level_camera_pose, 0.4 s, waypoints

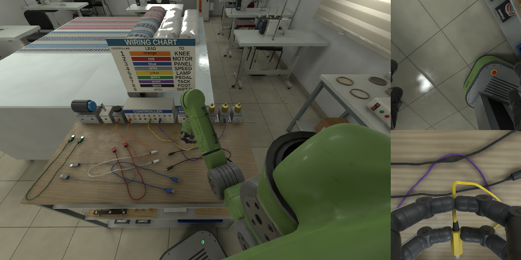R -12 614 452, -1 100 -1, -100 -1 1, 0, tips 18 -7 131, 18 5 131, -18 11 129, -18 -11 129. L -565 687 -96, 0 100 0, 61 0 79, 126, tips 18 74 147, 18 -74 147, -18 -74 147, -18 74 147. Base. Head -30 50. Camera 713, 0 76 65, 100 0 0
R497653363499600499400499501000t500500500i500500500m500500500r500500500 L359672226500600500561500579126t500500500i500500500m500500500r500500500 B500500500 E500500

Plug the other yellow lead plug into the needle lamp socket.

R505666392499599486400499501000t500518486i500474478m500477485r500524484
